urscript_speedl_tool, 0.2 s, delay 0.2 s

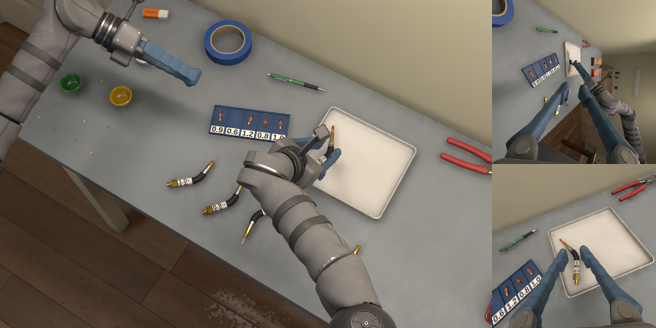R 132 1122 522, 52 69 51, 69 1 -72, 26. L -138 988 622, 84 47 -29, 32 -84 -44, 20. Camera 1177, -3 92 40, 100 3 0

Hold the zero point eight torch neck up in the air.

speedl(in_tool([0.021, -0.002, -0.048, 0.00, 0.00, 0.00]), a=5) # right
rq_move(201) # right
speedl(in_tool([0.000, 0.000, 0.000, 0.00, 0.00, 0.00]), a=5) # left
rq_move(214) # left
